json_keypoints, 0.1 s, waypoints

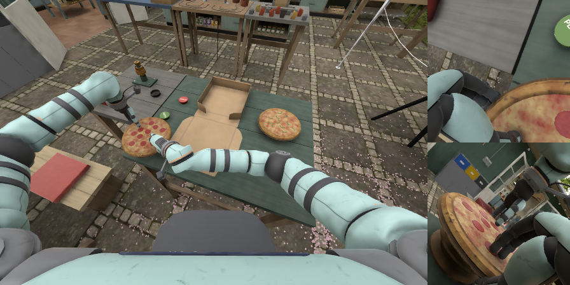R 411 228 86, 35 35 -87, 60 63 49, 33, tips 13 14 105, 18 58 105, 3 61 105. L 524 343 87, -35 -36 -87, -60 -63 50, 29, tips 13 -19 104, 17 -62 105, 4 -60 105. Base. Camera 108 4 567, 56 0 -83, 0 -100 0
{"right": {"points": [369.7, 185.4, 190.0, 395.2, 210.8, 72.5, 427.2, 244.5, 98.9], "thumb": [12.6, 13.8, 104.7], "index": [17.8, 58.5, 104.9], "middle": [3.4, 61.4, 104.9]}, "left": {"points": [565.8, 386.3, 190.7, 509.8, 328.2, 98.6, 539.1, 358.8, 74.4], "thumb": [12.9, -19.3, 103.7], "index": [17.4, -61.5, 105.5], "middle": [3.5, -59.7, 104.6]}, "base": [0.0, 0.0, 0.000]}

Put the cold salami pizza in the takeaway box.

{"right": {"points": [353.1, 125.8, 200.0, 382.6, 157.3, 86.3, 406.0, 181.2, 105.6], "thumb": [12.6, 20.9, 104.0], "index": [17.7, 56.7, 104.7], "middle": [3.4, 61.3, 105.2]}, "left": {"points": [549.6, 328.5, 200.7, 497.5, 274.4, 105.6, 517.8, 295.4, 88.6], "thumb": [13.7, -22.6, 103.1], "index": [17.0, -54.8, 104.5], "middle": [3.5, -59.0, 104.4]}, "base": [0.5, 0.4, -0.001]}
